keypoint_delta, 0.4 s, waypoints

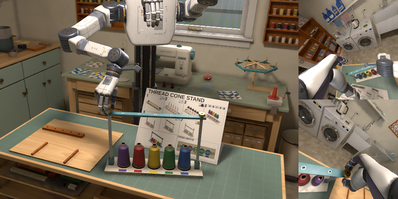R -156 550 1141, -1 100 0, -42 0 -91, 31, tips 15 24 124, 23 69 125, 6 70 125, -10 40 66, -22 39 60. L -2 205 1265, 0 100 0, -17 0 99, 96, tips 15 12 123, 21 -106 124, 4 -106 125, -13 -107 122, -28 -104 102. Base. Camera 840, 1 40 92, 100 -2 0

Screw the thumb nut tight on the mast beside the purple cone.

R498499500465500498539501503t500500500i500500500m500500500r500500500l500500499 L500500500 B500500500
